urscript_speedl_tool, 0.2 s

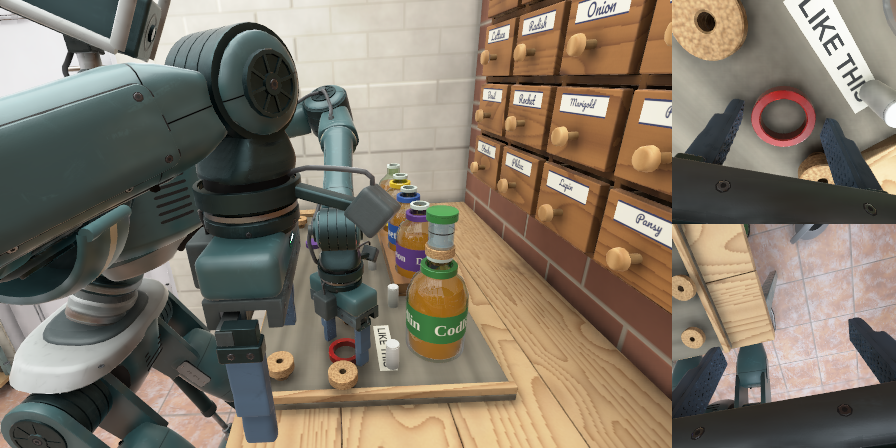R -61 209 228, 0 100 0, 0 0 -100, 110. L -6 409 471, 1 100 0, 64 0 -77, 70. Base. Camera 443, -2 38 93, 100 5 0

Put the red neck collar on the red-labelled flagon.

speedl(in_tool([0.000, 0.000, 0.000, 0.00, 0.00, 0.00]), a=5) # right
rq_move(0) # right
speedl(in_tool([0.002, 0.000, 0.023, 0.00, 0.00, 0.00]), a=5) # left
rq_move(94) # left
set_base([0.000, 0.000, 0.00])
